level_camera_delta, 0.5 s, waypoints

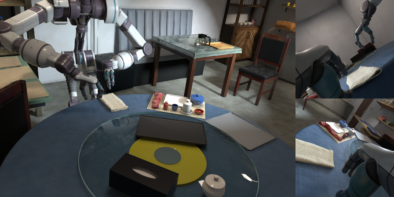R -269 673 1375, 14 99 2, 98 -14 15, 49, tips 21 23 153, 30 93 155, 5 93 155. L -210 747 1733, 23 67 -70, -20 74 64, 41, tips 22 -28 153, 30 -89 154, 6 -90 154. Base. Camera 794, 4 43 90, 100 -9 0

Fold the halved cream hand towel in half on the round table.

R500500500500500500499t500500500i500500500m500500500 L486527455472470488503t500502500i500499500m500500500 B500500500
